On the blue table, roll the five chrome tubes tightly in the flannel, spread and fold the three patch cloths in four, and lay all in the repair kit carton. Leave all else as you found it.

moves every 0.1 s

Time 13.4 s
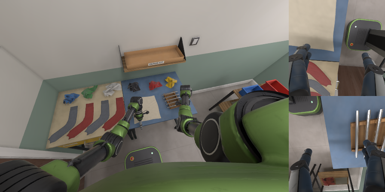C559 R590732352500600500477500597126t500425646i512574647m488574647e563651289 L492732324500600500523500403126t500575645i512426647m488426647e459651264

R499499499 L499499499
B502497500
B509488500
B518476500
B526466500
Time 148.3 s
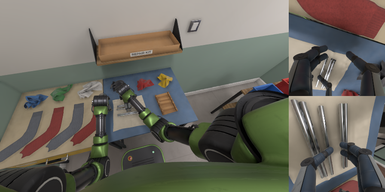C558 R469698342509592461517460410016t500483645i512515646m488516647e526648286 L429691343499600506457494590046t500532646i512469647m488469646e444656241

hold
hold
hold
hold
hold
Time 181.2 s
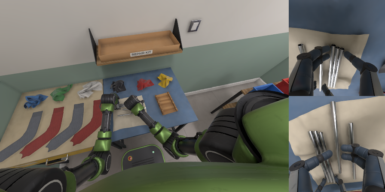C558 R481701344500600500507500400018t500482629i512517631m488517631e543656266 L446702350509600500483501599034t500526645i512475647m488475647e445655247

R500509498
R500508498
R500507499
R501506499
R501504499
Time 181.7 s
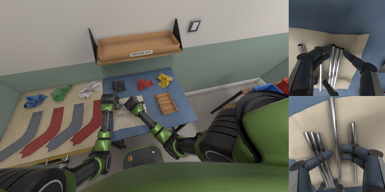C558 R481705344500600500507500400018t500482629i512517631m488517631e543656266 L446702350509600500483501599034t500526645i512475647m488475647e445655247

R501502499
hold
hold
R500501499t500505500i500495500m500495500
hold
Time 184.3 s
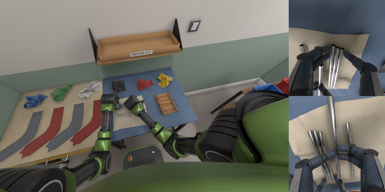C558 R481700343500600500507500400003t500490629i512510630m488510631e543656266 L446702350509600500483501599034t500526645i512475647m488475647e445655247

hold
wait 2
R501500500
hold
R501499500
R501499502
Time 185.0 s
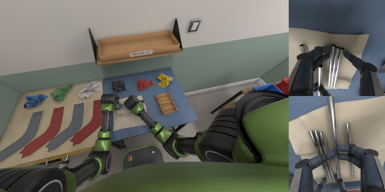C558 R481699344500600500507500400003t500490629i512510630m488510631e543656266 L446702350509600500483501599034t500526645i512475647m488475647e445655247

R500498504500499500500
R500498507500498500500
R500497509500498500500
R500498511500498500500
R500498511500497500500
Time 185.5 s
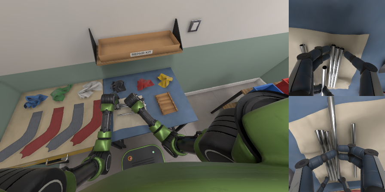C558 R481699347500600500509500400003t500490629i512510630m488510631e542655268 L446702350509600500483501599034t500526645i512475647m488475647e445655247

R499499511t500502499i500497498m500496497
R497499511500498500500
R496500512500498500500
R496500512
R496501511501498500500
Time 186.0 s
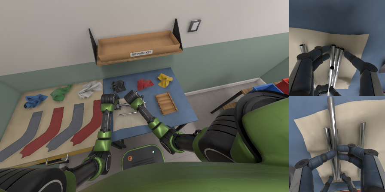C558 R479699352500600500513499401003t500490629i512510630m488509630e539655272 L446702350508600500483501599034t500526645i512475647m488475647e445655247

R495501509
R493501506
R490501503500499501500
R488500501
R488501499
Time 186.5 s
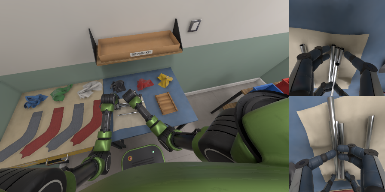C558 R475700355500600500515500401003t500490629i512510630m488509630e536654274 L446702350508600500483501599034t500526645i512475647m488475647e445655247

R488501498
R488501497
R488501497
R489501497
R490501498
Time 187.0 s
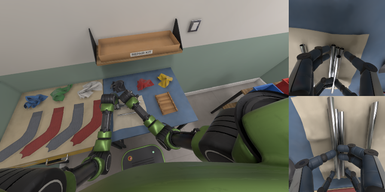C558 R470700354500600500515500401003t500490629i512510630m488509630e534653276 L446702350509600500483501599034t500526645i512475647m488475647e445655247

R491502498
R493502498
R495501498
hold
hold
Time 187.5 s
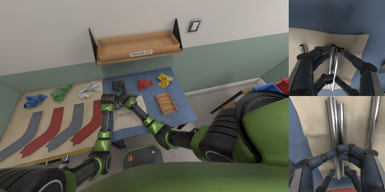C558 R467701354500600500515500401003t500490629i512510630m488509630e532652277 L446702350509600500483501599034t500526645i512475647m488475647e445655247

hold
R501500500
R501501501
R500502501
hold
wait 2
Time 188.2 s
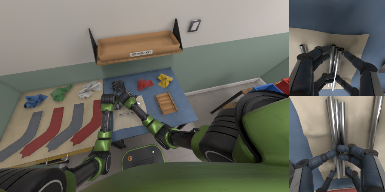C558 R467702354500600500515500401003t500490629i512509630m488509630e532652277 L446702350509600500483501599034t500526645i512475647m488475647e445655247

R501500499t500502499i500498499m500497499
Rt500501500i500499500m500499500
Rt500499500i500501500m500501500
Rt500497500i500503500m500502500
Rt500496500i500505500m500504500
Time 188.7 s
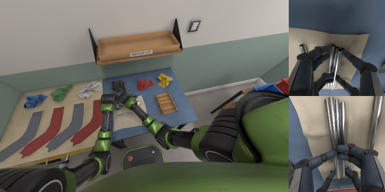C558 R467702354500600500515500401004t500489629i512510630m488510630e532652277 L446702350509600500483501599034t500526645i512475647m488475647e445655247

Rt500495500i500505500m500505500
Rt500495500i500505501m500506500
Rt500496500
hold
Ri500502500
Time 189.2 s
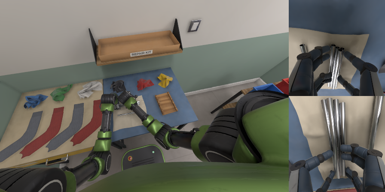C558 R467702354500600500515500401017t500483629i512516631m488516631e532652277 L446702350509600500483501599034t500527645i512475647m488475647e445655247

Ri500501500
R500498499
hold
R500496499
R501495499
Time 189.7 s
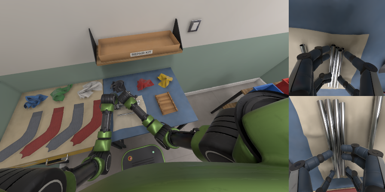C558 R467702354500600500515500401018t500482629i512517631m488517631e532652277 L446702350509600500483501599034t500527645i512475647m488475647e445655247

R502492500
R503492500
R502493500
hold
hold
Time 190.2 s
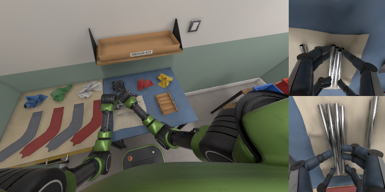C558 R468699355500600500515500401018t500482629i512517631m488517631e532652277 L446702350509600500483501599034t500527645i512475647m488475647e445655247

hold
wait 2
R503499500499500499500
R506498502497500499500
R510497504494499499500
R514497506493499499500
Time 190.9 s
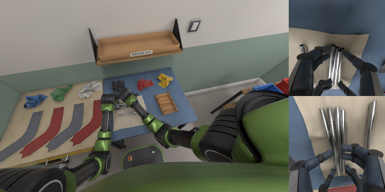C558 R470699356501600496515495401018t500482629i512517631m488517631e532652278 L446702350509600500483501599034t500527645i512475647m488475647e445655247

R516497507491499498500
R517498508491499498500
R516499509491499498500
R516500510492499498500
R514500510492499498500
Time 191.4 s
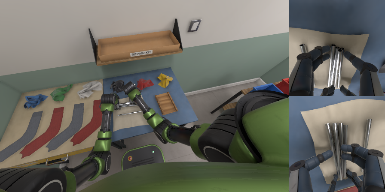C558 R476698359503599484516483403018t500482629i512517631m488517631e531650284 L446702350509600500483501599034t500527645i512475647m488475647e445655247

R514500511492499498500
R513502510492499498500
R512503510492499498500
R508507506493499498500
R504509503
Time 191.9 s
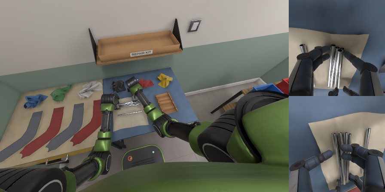C558 R481700363507595471517470406018t500482629i512517631m488517631e529647291 L446702350508600500483501599034t500527645i512475647m488475647e445655247

R502511500
R501510498499500500500
R502507495
R502504492500500500500
R502501491
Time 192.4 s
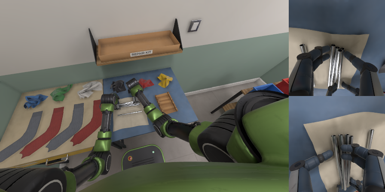C558 R482704362507595470517469407018t500482629i512517631m488517631e529647291 L446702350509600500483501599034t500527645i512475647m488475647e445655246

R502500491
R502500493
R501500495
R501499497
hold
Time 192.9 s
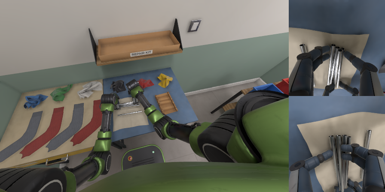C558 R483704360507595470517469406017t500482629i512517631m488517630e531648289 L446702350509600500483501599035t500527645i512475647m488475647e445655247

hold
hold
hold
hold
L501499498t500508500i500491500m500491500
L501499497t500513500i500487500m500487500
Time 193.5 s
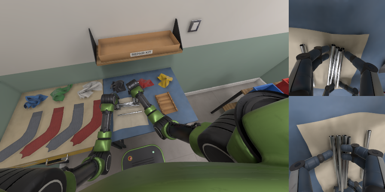C558 R483704359507595470517469406017t500482629i512517631m488517630e531648288 L446702350509600500483501599037t500528645i512474647m488474647e445655246

L501499496m500488500
L501500495
L501500495
L501499495
L501499496
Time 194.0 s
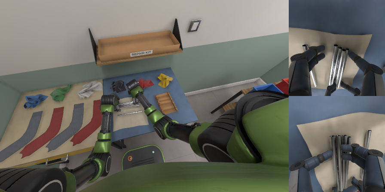C558 R483704359507595470517469406017t500482629i512517631m488517630e531648288 L446702348508600500483501599060t500539645i512462647m488462647e445656245

L501499496
L501500495
L501499495
hold
hold
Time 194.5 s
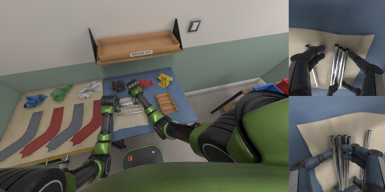C558 R483704359507595470517469406017t500482629i512517631m488517630e531648288 L446701347508600501483501599060t500540645i512462647m488462647e445656243

hold
hold
hold
R500497499 L500496499
R500494499 L500493499
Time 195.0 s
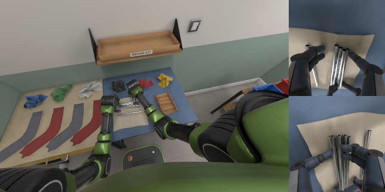C558 R483704359507595470517469406017t500482629i512517631m488517630e531648288 L446701347508600500483501599060t500540645i512462647m488462647e445656243

R500489500 L500487500
R500485502501501500500 L500484501500499500500
R501483503504503501500 L500484502500496501500
R502484503508506501500 L499488503500492503500
R504486504511509501500 L498492504499488504500
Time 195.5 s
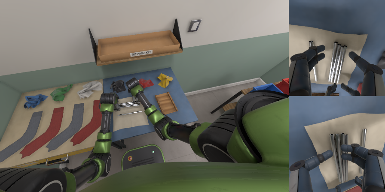C558 R483697361505597475513475404017t500482629i512517631m488517630e531649288 L446696348507600501477501597060t500540645i512462647m488462647e445656245

R507488505512510501500 L497493505499486505500
R509489506512510501500 L496494506499487504500
R509491506511509501500 L495496507500488504500
R508492506509508500500 L496497506500490503500
R506494505507506500500 L497498505500492503500
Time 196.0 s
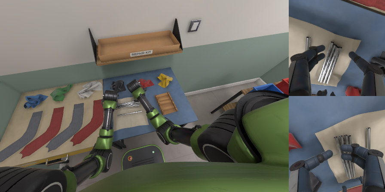C558 R486693364502600491500491400017t500482629i512517631m488517630e534651282 L444694351501600501459500591060t500540645i512462647m488462647e446655249

R504496503
hold
hold
L500499499
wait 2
Rt500493506i500507506m500507506
Rt500475516i500524516m500524516
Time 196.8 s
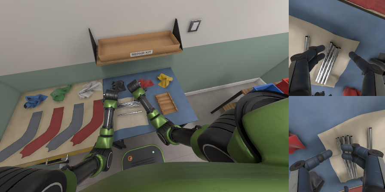C558 R487693365502600493498493400024t500479633i512520634m488520634e535652282 L443694351500600500457500590060t500540645i512462647m488462647e446655250

Rt500455517i500544517m500544517
Rt500454510i500549509m500549509
Ri500535501m500535501
Rt500484499i500518498m500518498
Rt500492499
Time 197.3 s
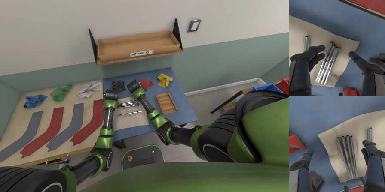C558 R487693365502600493498493400126t500428646i512573647m488573647e535652282 L443694351500600500457500590060t500540645i512462647m488462647e446655250

hold
Rt500503499i500496500m500496500 Lt500496500i500504500m500504500
R501499499500501500500t500511500i500488500m500488500 L500499500500499500500t500488500i500512500m500512500
R501500500500502500500t500511499 L499499500500498500500t500488500i500512500m500512500
R502500501500503500500t500510499i500490499m500490499 L499500501500497500500t500488500i500513500m500512500
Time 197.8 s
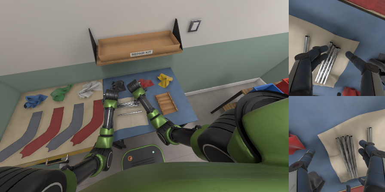C558 R487693365502600493496493400110t500436646i512563647m488563647e535652282 L443694351500600500456500590040t500529645i512472647m488472647e446655251

R502500502501504500500t500510499i500490499m500490499 L498500502500496500500t500498499i500503499m500502499
R502500502501505500500t500511500i500489500m500489500 L498500503500495500500t500493498i500506498m500506498
R502501502501505500500t500512500i500488500m500488500 L497500503500494500500t500498500i500501500m500501500
R503501502500505500500t500512500i500488500m500488500 L497500502500494500500t500494499i500506499m500505499
R503501502500506500500t500512500i500488500m500488500 L497501502500494500500t500490497i500509498m500508498
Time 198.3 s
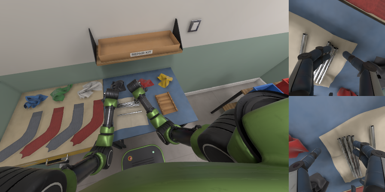C558 R488694366501600494489494401077t500453646i512546647m488546647e534651282 L442694353500600500449500586027t500522644i512479646m488478646e446654253

R503501502501506500500t500512500i500488500m500488500 L498501502500494500500t500501500i500500501m500500501
R503501502501506500500t500512500i500488500m500488500 L498500503500494500500t500497500i500503500m500503500
R503501502501505500500t500512500i500488500m500488500 L498500503500494500500t500504503i500496502m500498502
R503500502501505500500t500512500i500488500m500488500 L497500503499494500500t500498501i500502500m500502500
R503500502501505500500t500512500i500488500m500488500 L497501503499494500500t500502502i500498501m500499501
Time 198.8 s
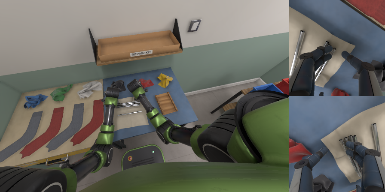C558 R489694368501600495481495402042t500470646i512529647m488529647e534651283 L441695354500600499441501581022t500520645i512481646m488480646e446654255

R502501502500506500500t500503500i500498500m500498500 L497500503500494500500t500502500i500498500
R502501502500506500500t500508498i500494499m500494499 L497500502500494500500i500498500
R503501502500506500500t500501500i500499500m500499500 L497500502500494500500t500501500
R503500502501505500500t500507498i500494499m500494499 L497500503500493500500
R503500502501505500500t500501501i500498500m500498500 L498500503500493500500
